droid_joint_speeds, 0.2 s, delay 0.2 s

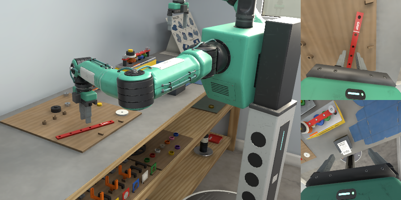R joints 121 34 -92 106 -61 98 -107, 488 -111 1185, 0 0 -100, 0 -100 0, 110. L joints 89 101 -94 117 88 -85 -82, 376 566 918, 1 0 -100, -99 15 -1, 32. Torso joints 599. Base. Camera -630 1278 1496, 63 -68 -38, -72 -69 3

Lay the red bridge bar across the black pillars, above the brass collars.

[0.00, 0.00, 0.00, 0.00, 0.00, 0.00, 0.00, 0.00, -0.01, -0.01, -0.01, 0.00, -0.01, 0.01, 0.01, 0.71, 0.000, 0.000, 0.000, 0.00]
